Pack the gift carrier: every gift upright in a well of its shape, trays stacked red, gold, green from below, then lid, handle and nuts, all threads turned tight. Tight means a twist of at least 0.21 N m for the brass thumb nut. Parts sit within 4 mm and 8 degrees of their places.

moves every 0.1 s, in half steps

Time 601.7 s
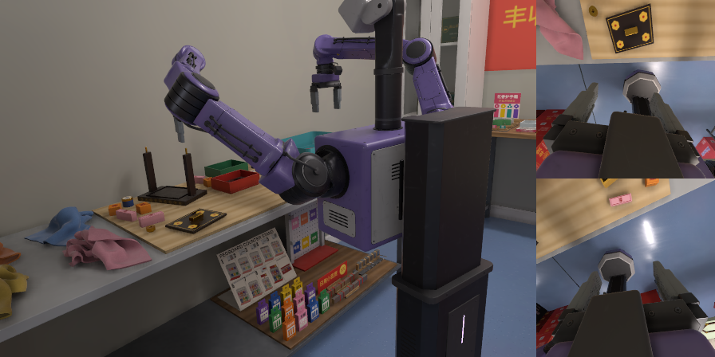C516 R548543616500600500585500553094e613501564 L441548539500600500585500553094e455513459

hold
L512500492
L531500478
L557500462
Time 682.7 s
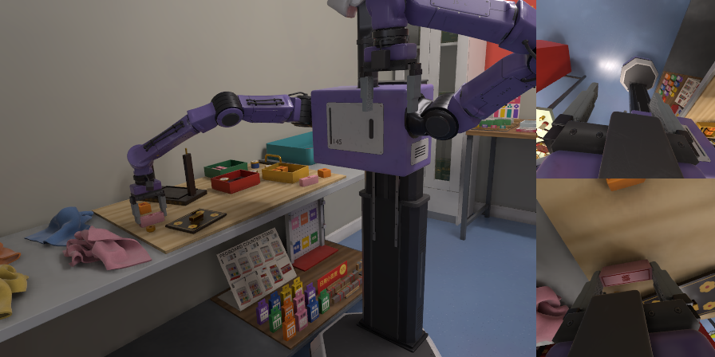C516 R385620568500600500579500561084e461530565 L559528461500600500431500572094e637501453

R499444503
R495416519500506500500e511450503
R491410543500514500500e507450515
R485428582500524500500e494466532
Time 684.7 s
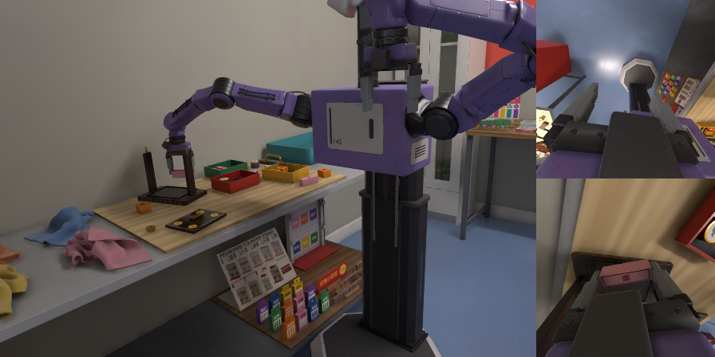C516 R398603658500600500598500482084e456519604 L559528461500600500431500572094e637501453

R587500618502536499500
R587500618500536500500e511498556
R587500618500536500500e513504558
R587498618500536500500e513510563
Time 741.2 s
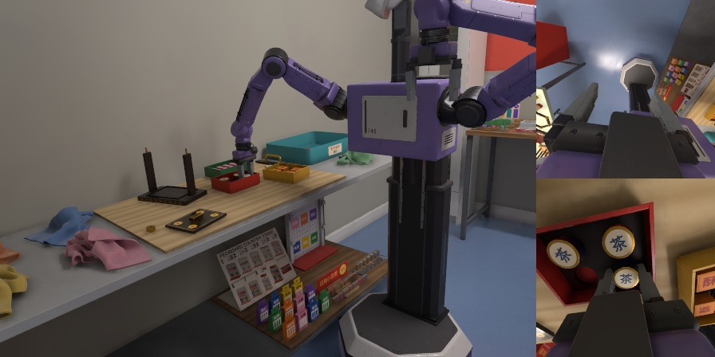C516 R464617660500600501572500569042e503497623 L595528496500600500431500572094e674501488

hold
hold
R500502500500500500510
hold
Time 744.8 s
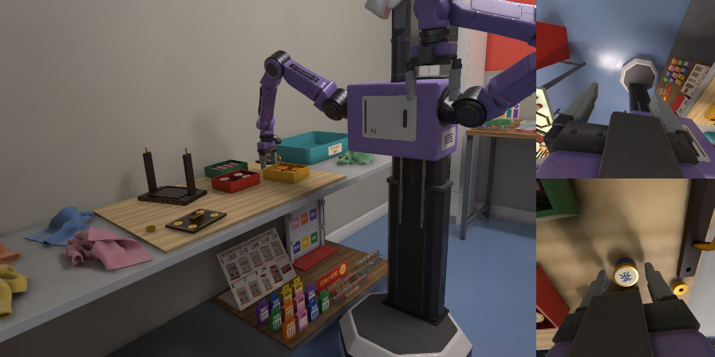C516 R490619708500600500568500574066e507499658 L595528496500600500431500572094e674501488

hold
hold
R500500500500500500460
R500500500500500500460
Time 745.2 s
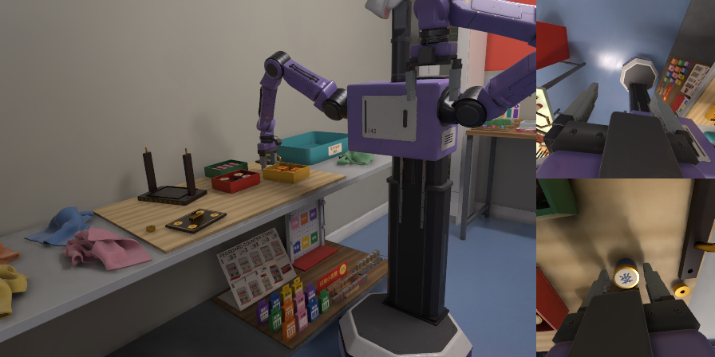C516 R490619708500600500567500574045e507499658 L595528496500600500431500572094e674501488

R500500500500500500460
R500500500500500500490
R500500500500500500490
R500500500500500500490
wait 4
R500476500
R502452499
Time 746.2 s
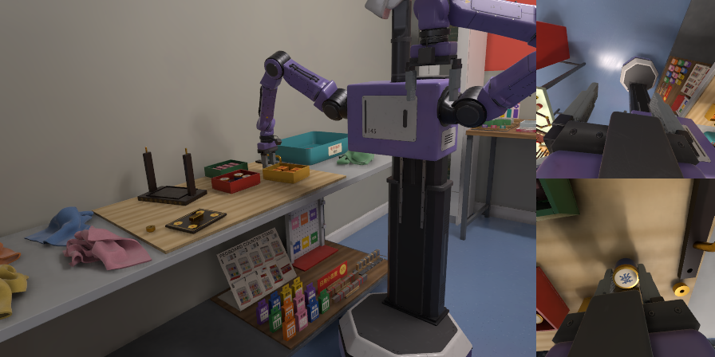C516 R490618708500600500567500574042e507499658 L595528496500600500431500572094e674501488

R499422491500502500500
R498412478
R494424445500504500500e516454427
R489450413499506498500
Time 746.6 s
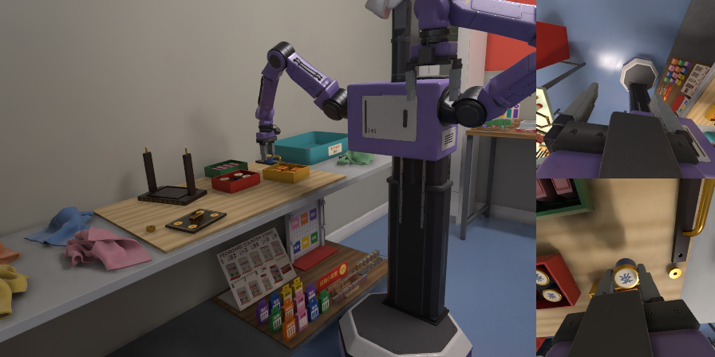C516 R489605703499600501569500573042e511491650 L595528496500600500431500572094e674501488

R487476391499508498500
R486490389499508498500
R488496404
R491500424498504501500
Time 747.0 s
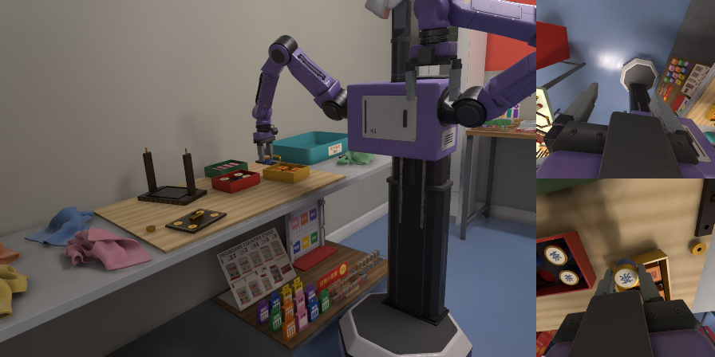C516 R487603686500600501571499570042e513486636 L595528496500600500431500572094e674501488

R494500452
hold
hold
hold
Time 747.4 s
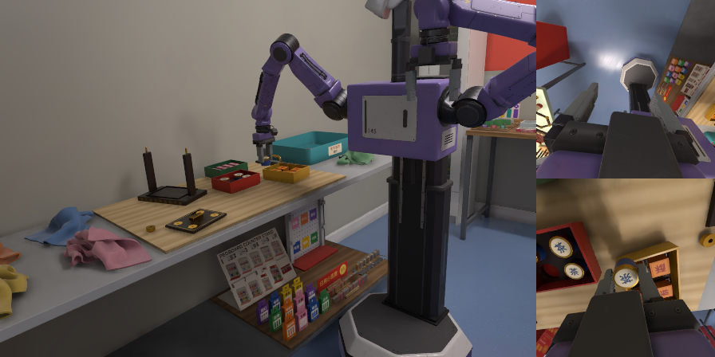C516 R486603681500600500572500569042e514485632 L595528496500600500431500572094e674501488

hold
hold
B504500500
B514500500
B528500500
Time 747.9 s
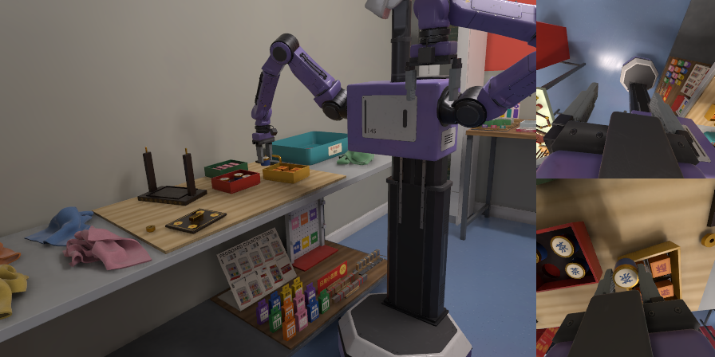C516 R485603681499600500572501569042e512485631 L595527495500600500431500572094e672501486

B542500500
B553500500
B561500500
B564500500
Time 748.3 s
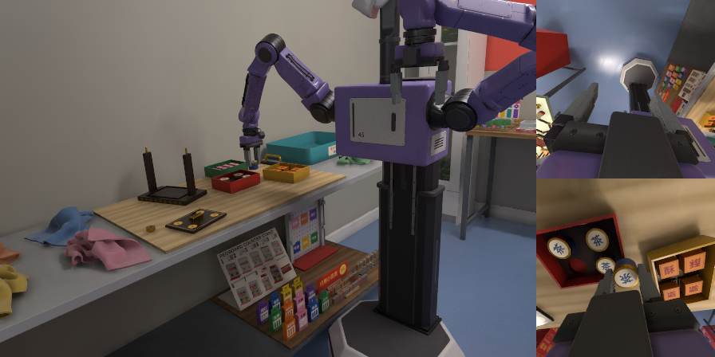C516 R470603666500600500572500569042e498485617 L579528480500600500431500572094e658501472

B563500500
B557500500
B547500500
B534500500
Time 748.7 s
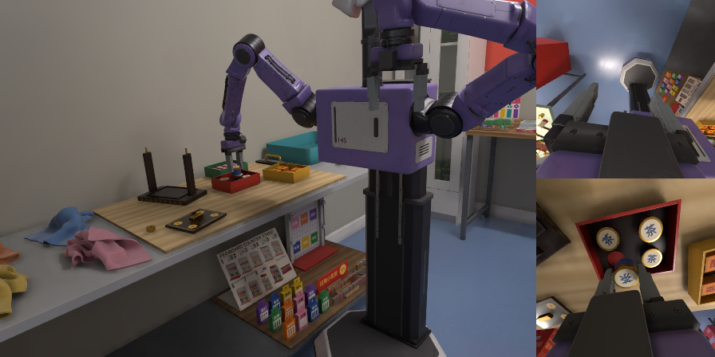C516 R453603649500600500572500569042e481485601 L562528463500600500431500572094e641501456

B520500500
hold
hold
hold
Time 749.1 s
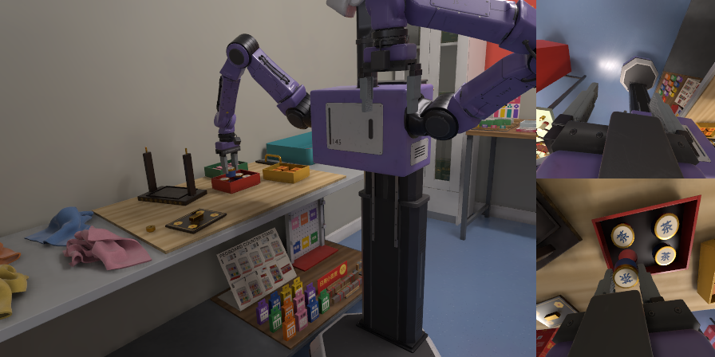C516 R450603646500600500572500569042e477485597 L559528461500600500431500572094e637501453

hold
hold
hold
hold
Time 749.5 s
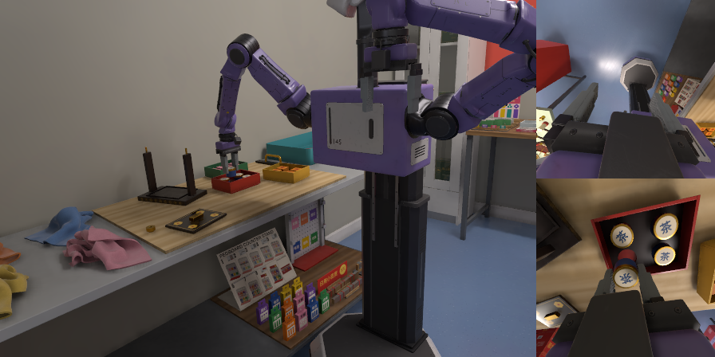C516 R450603646500600500572500569042e477485597 L559528460500600500431500572094e637501453

hold
hold
hold
hold
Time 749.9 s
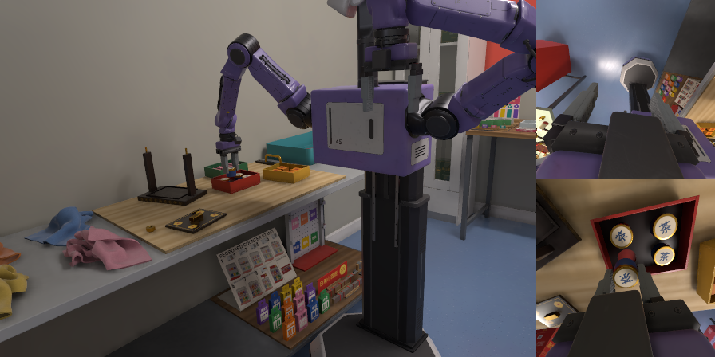C516 R450603646500600500572500569042e477485597 L559528461500600500431500572094e637501453

R503514501
R507530503
R508546505
R504554502
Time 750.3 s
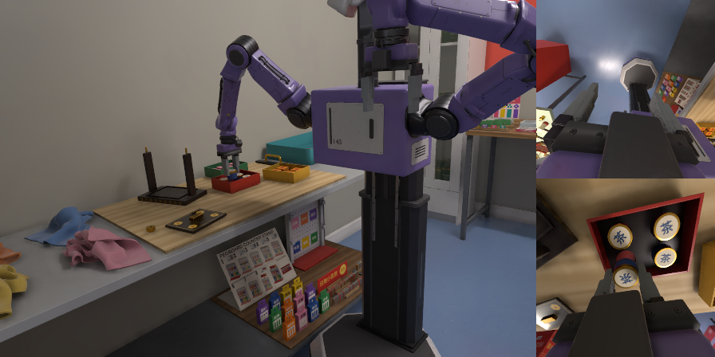C516 R451607647500600500572500569042e476487600 L559528461500600500431500572094e637501453

R501554502
R500550500
R500538500
R500528500
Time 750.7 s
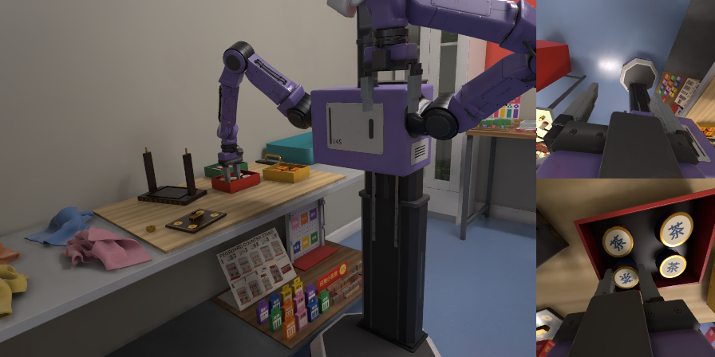C516 R451615647500600500572500569042e472491605 L559528461500600500431500572094e637501453

R502516499
hold
hold
hold
hold
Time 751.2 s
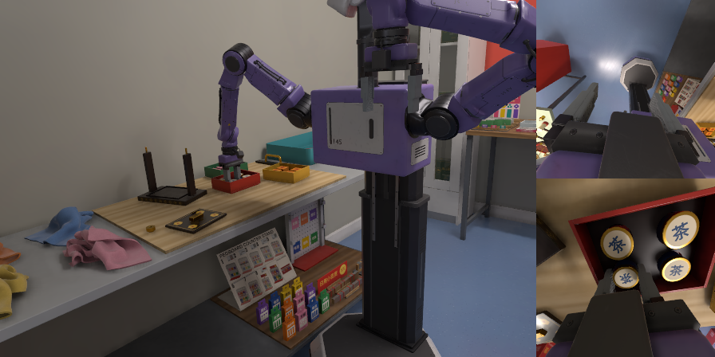C516 R451617647500600500572500570042e472492606 L559528461500600500431500572094e637501453

R500502500500500500510
hold
hold
hold
hold
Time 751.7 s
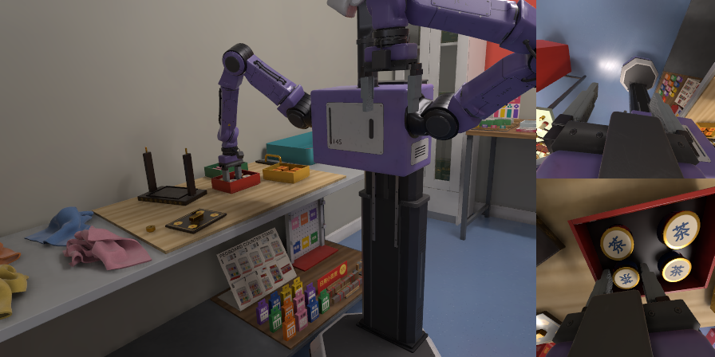C516 R451617647500600500572500570052e472492606 L559528461500600500431500572094e637501453

hold
R500474500
R498450501500496500500
R496440509500476500500
R494448518499452498500
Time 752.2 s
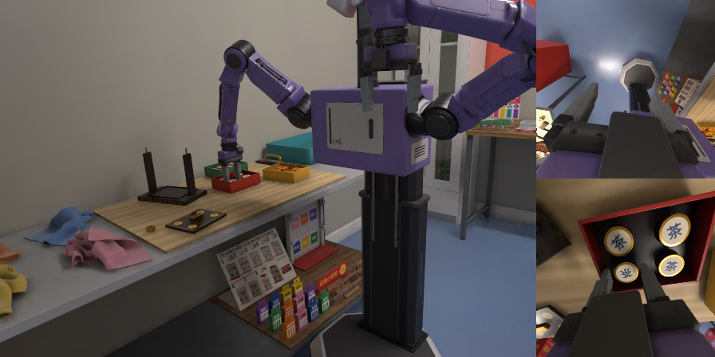C516 R450612647500600500570500572052e474488603 L559528461500600500431500572094e637501453

R490464530499434498500
R485478537499426498500e511494526
R486488542500422500500e508500535
R486492542500422500461e506502536
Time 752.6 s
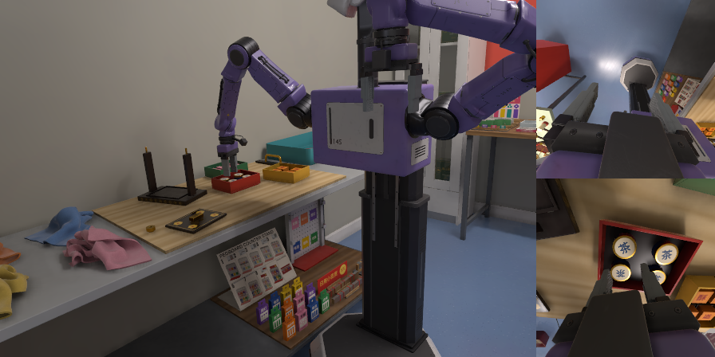C516 R449607652500600500536500593052e477487607 L559528461500600500431500572094e637501453

R486492542500422500500e500508531
R486494542500422500500e492514521
R484494543500422500500e490516518
R484496543500422500500e487516517
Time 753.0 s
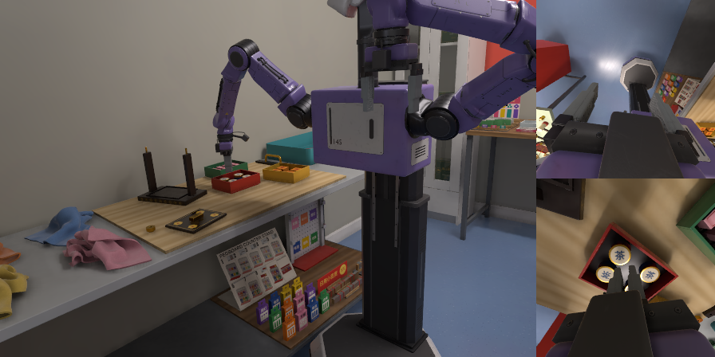C516 R446606659500600499492501600013e476489612 L559528461500600500431500572094e637501453

R484498543500420500500e489516521
R484498543501420502500e488518519
R486498542501420502500e491518520
R486498539501426502500e491518520
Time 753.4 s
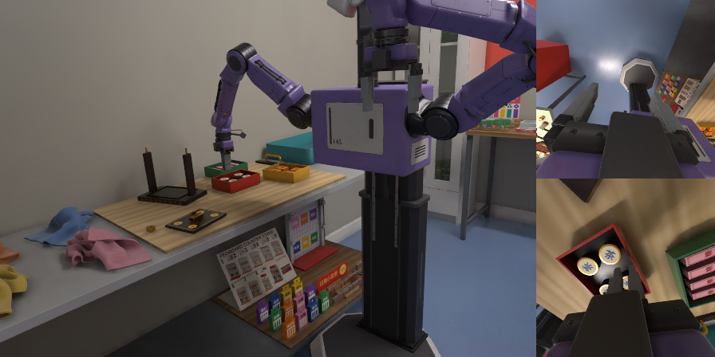C516 R443605666500600499449500586013e474491615 L559528461500600500431500572094e637501453

R490498530500448500500e492512514
R494498518500472500500
hold
R500500500
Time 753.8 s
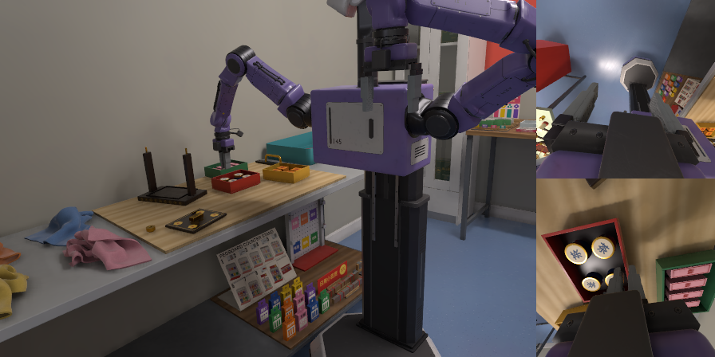C516 R442605670500600499430501572013e473493617 L559528461500600500431500572094e637501453

hold
hold
hold
R500514500
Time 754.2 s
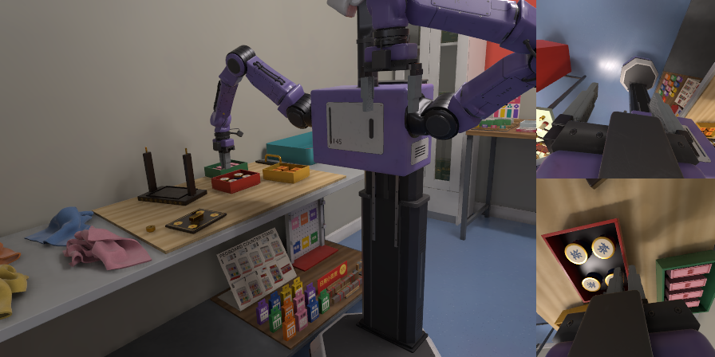C516 R442605670500600500431500572013e473493617 L559528461500600500431500572094e637501453

R499530498
R499544498
R500550500
R500546500
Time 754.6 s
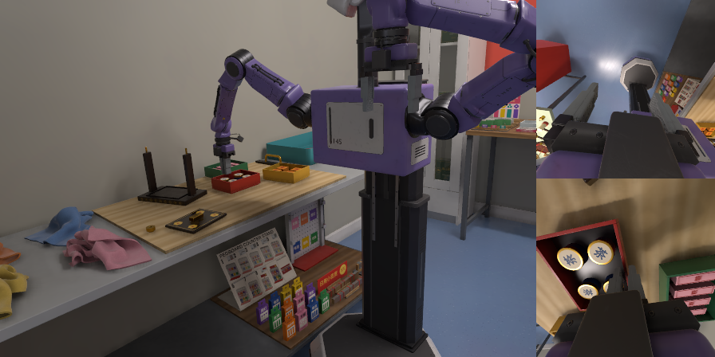C516 R442612670500600499431501572013e472496619 L559528461500600500431500572094e637501453

R500540500
R500526500
R500512500
hold
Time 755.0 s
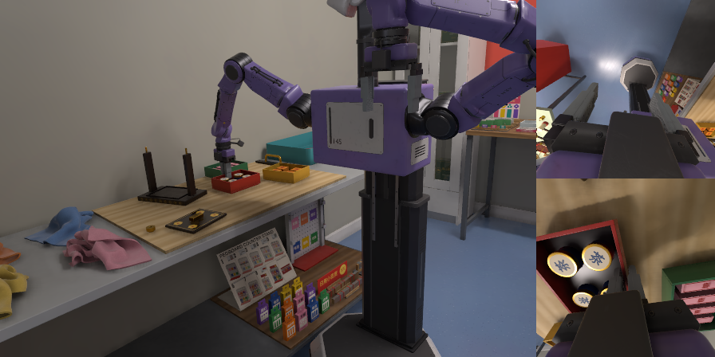C516 R442616670500600500431500572013e470499622 L559528461500600500431500572094e637501453

hold
R500500500500500500487
hold
R500500500
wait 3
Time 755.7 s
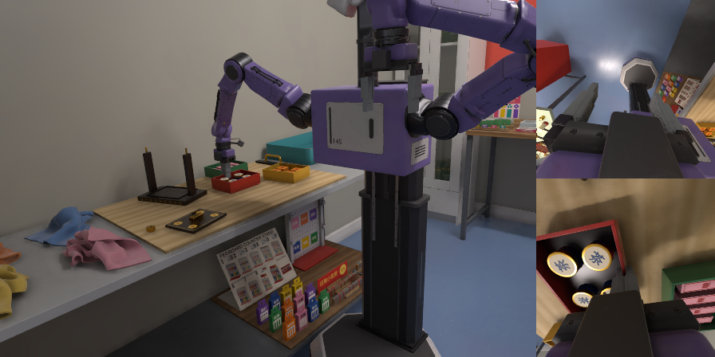C516 R442616670500600500430500572004e470499622 L559528461500600500431500572094e637501453

R500476500500502500500
R499448498500506500500
R493412493500516500500
R490388483500528500500
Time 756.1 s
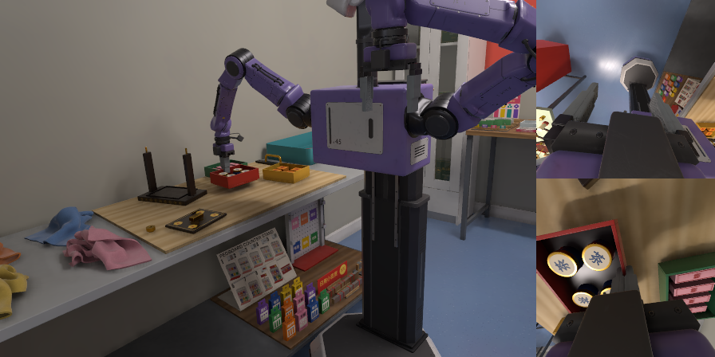C516 R441608670500600500434500575004e472495619 L559527461500600500431500572094e637501453

R482376474500538500500e519454427
R476372468499544498500
R472372466499546498500
R470370467499546498500
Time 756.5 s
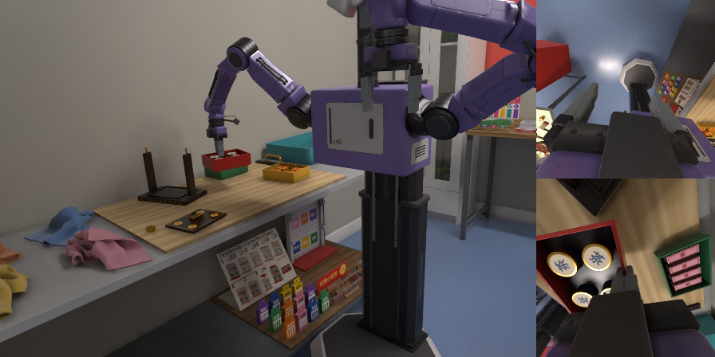C516 R437587664500600500455500589004e476487607 L559528461500600500431500572094e637501453

R473370467499546498500
R472368466499546498500e525476445
R471370464499544498500e523480450
R467374462499544498500e519484455
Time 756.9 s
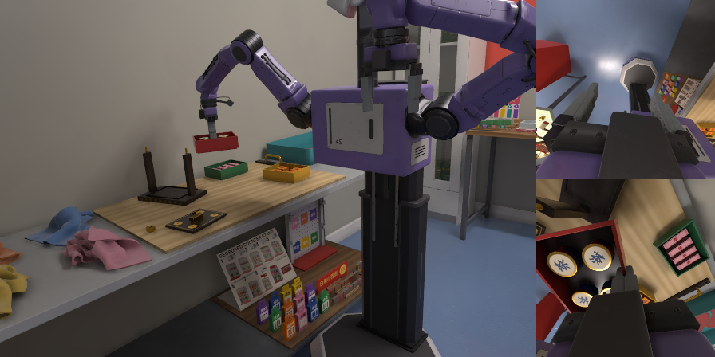C516 R433566659500600500479500598004e480483597 L559528461500600500431500572094e637501453

R456392447500546500500e513492459
R441416431500546500500e504500460
R428448413500546500500e493510458
R417474403497546499500e482518459
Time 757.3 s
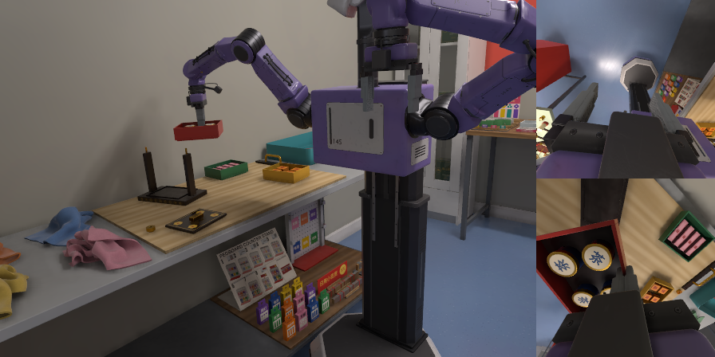C516 R423553648500600501505499600004e482482589 L559527461500600500431500572094e637501453

R414490398497544499500e477524463
R413498396498544501500e475528466
R418506400498542501500e474532469
R423514406498542501500
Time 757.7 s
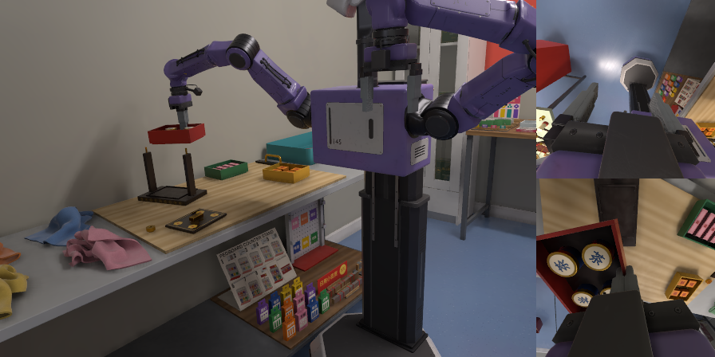C516 R409553631501600501530499595004e477487583 L559528461500600500431500572094e637501453

R439526425498536501500
R454532444498528501500
R473526467
R487512487498508501500
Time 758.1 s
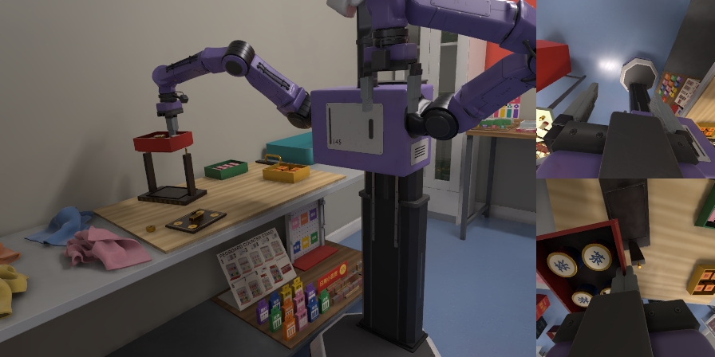C516 R402558622501600501544499590004e474492580 L559528461500600500431500572094e637501453

R498502497
hold
R502498499498500501500
hold
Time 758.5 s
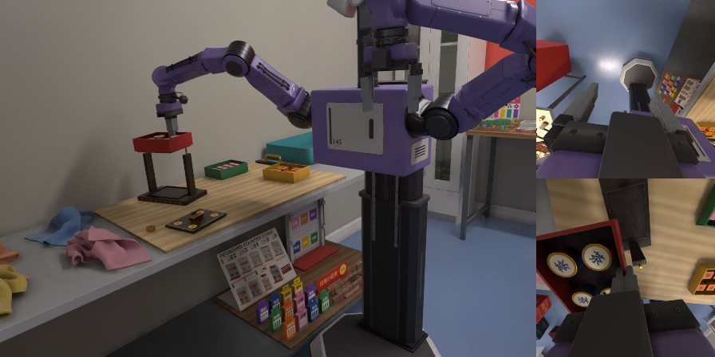C516 R402558622501600500545499589004e473492580 L559528461500600500431500572094e637501453

R497498511
R494496532
R489496558498500501500
R484496580
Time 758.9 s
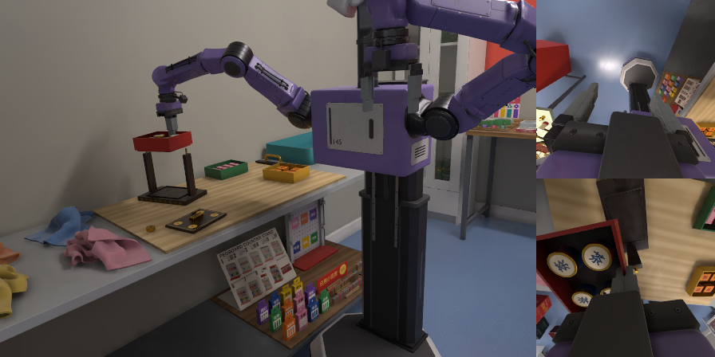C516 R400558627501600500545500589004e472492583 L559528461500600500431500572094e637501453

R480500597e469524571
R476500609
R476514609499500503500
R479534600
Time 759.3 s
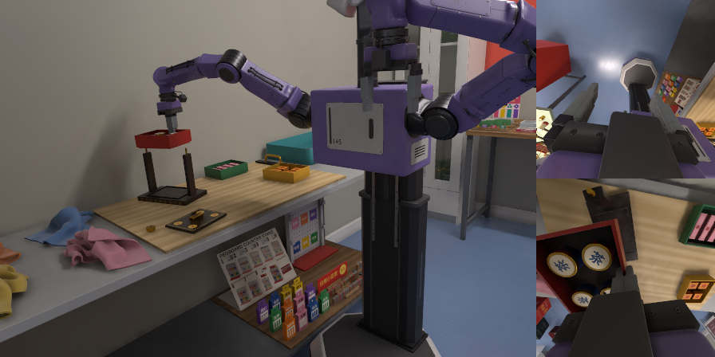C516 R396559644501600499545500589004e466497597 L559528461500600500431500572094e637501453

R487564574
R493592542
R496612517
R498622501e473548491
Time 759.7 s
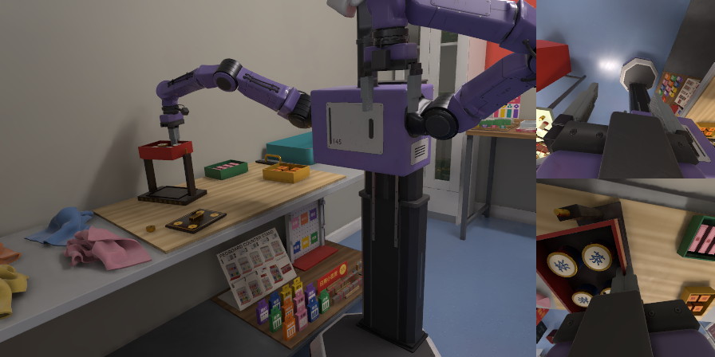C516 R394574652500600500545500589004e462504604 L559527461500600500431500572094e637501453

R501624497
R502624499
R503620498
R502610499
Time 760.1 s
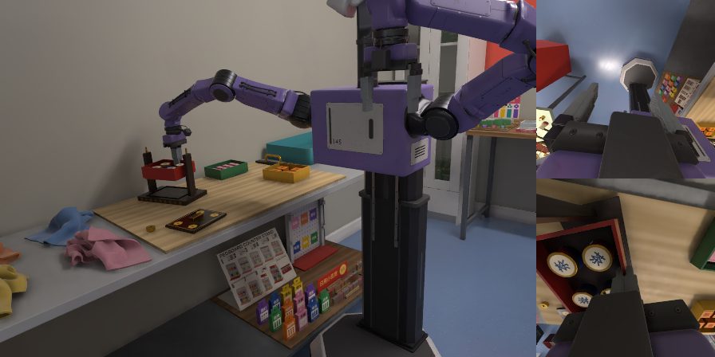C516 R394595652500600500545500589004e458513603 L559528461500600500431500572094e637501453

R503596498
R501580497
R501562497
R501546497e491530501
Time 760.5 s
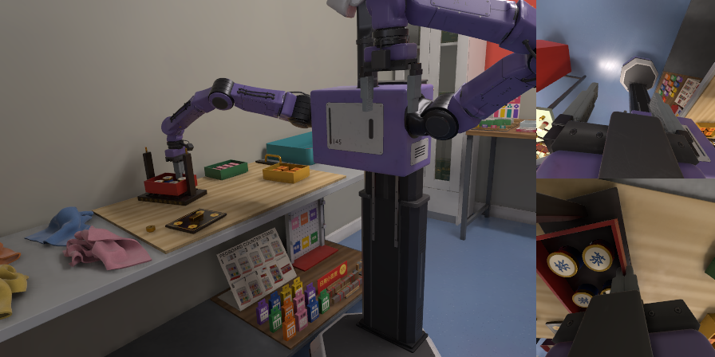C516 R394609652500600500545500589004e456520604 L559528461500600500431500572094e637501453

R502528499
R502514499
hold
hold
hold
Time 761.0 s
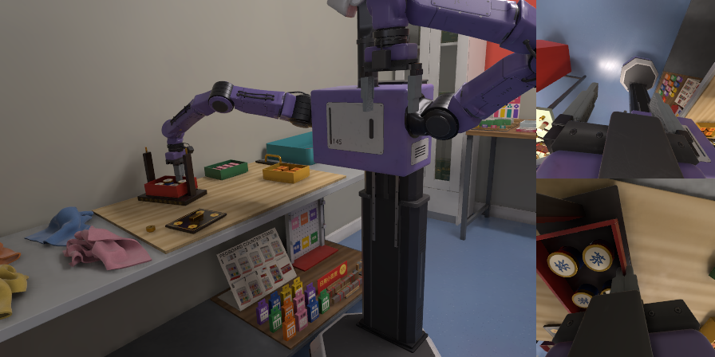C516 R394611652500600500545500589004e455523604 L559528461500600500431500572094e637501453

R500498500
hold
hold
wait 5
R500500500500500500510
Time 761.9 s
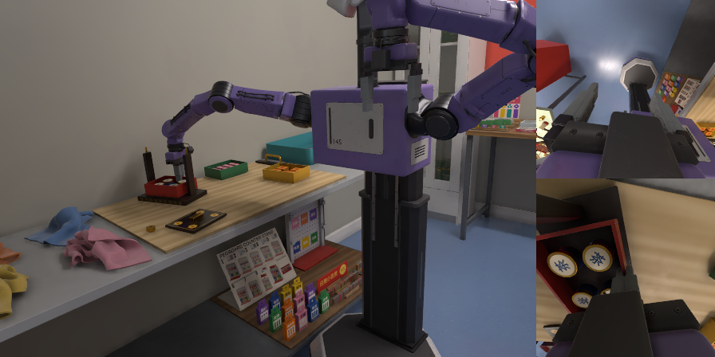C516 R394611652500600500545500589005e455523604 L559528461500600500431500572094e637501453

R500500500500500500509
hold
hold
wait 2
R502476499
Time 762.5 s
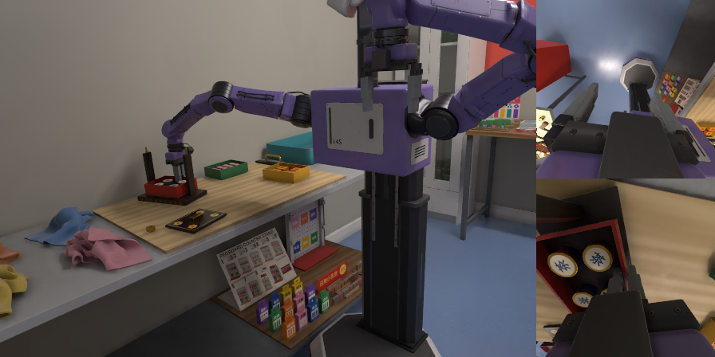C516 R394611652500600500545500589013e455523604 L559528461500600500431500572094e637501453

R509454499
R536440501500502500500
R570444506500504500500
R603462511500506500500e526426458
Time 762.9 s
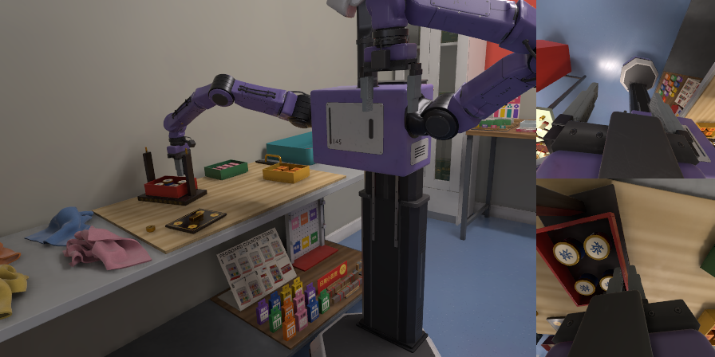C516 R399603652499600500546500589013e457515601 L559528461500600500431500572094e637501453

R624480515499506498500e529434459
R637496517499508498500
R640504517499508498500
R642506516501508497500
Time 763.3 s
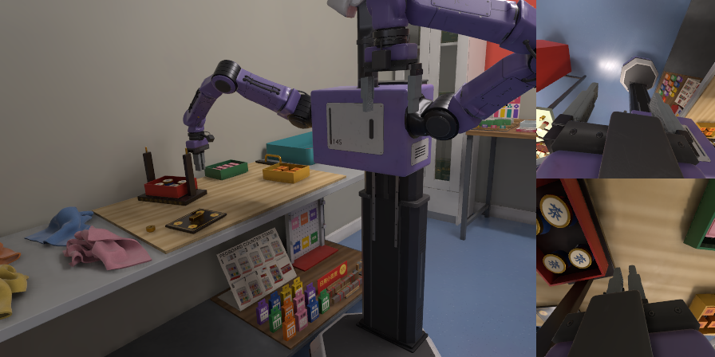C516 R419601655499600499549501587013e462504595 L559528461500600500431500572094e637501453

R642508516501508497500e525458487
R643508515501508497500e524464493
R643508515500508500500e521468499
R642508516500508500500
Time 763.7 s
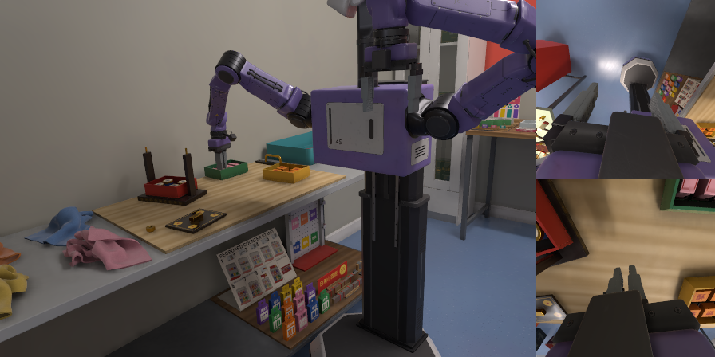C516 R442602658499600500553501585013e466498594 L559528461500600500431500572094e637501453

R642508516499508498500
R642508516501508497500
R642508516501508497500
R640508514e515486533
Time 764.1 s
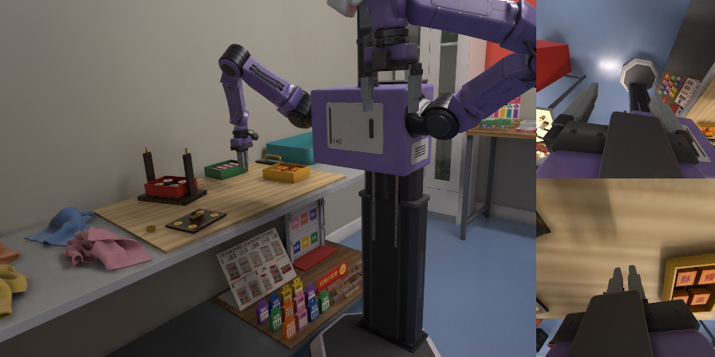C516 R465603661499600500557501582013e470493598 L559528461500600500431500572094e637501453

R639508516499506498500e512490539
R636508515499508498500e509496546
R629508515
R609506513502506499500
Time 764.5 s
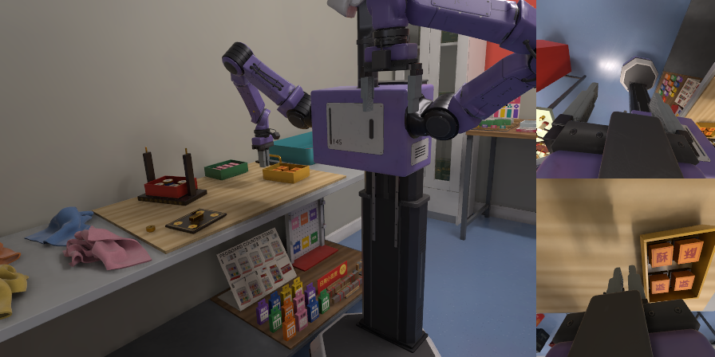C516 R488604663499600499560501580013e472491605 L559528461500600500431500572094e637501453

R588504509502504499500
R555502506
hold
hold
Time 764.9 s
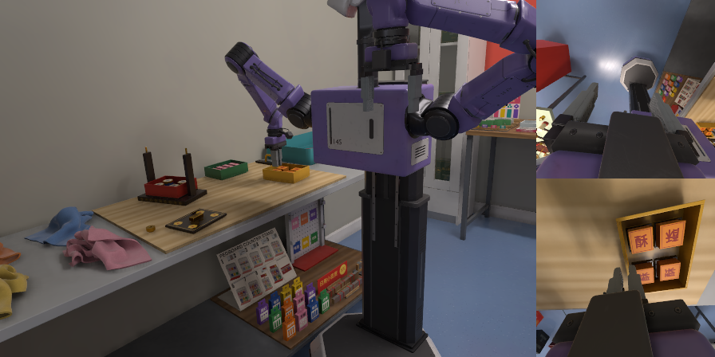C516 R499605665499600500562500579013e473491611 L559528461500600500431500572094e637501453

hold
hold
R500500500
R500508500
R499522503
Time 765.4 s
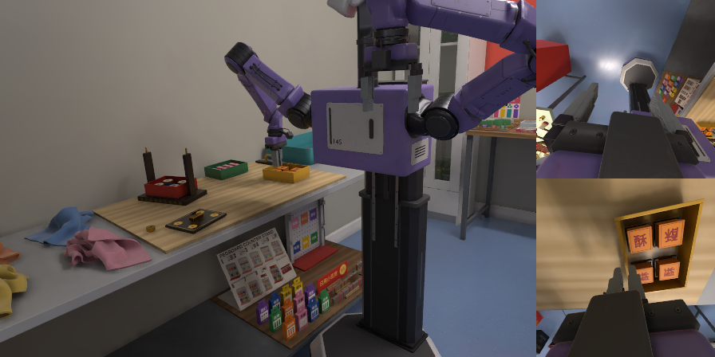C516 R499605665500600500562500579013e473491611 L559528461500600500431500572094e637501453

R499538503
R498548501
R500550500
R500544500
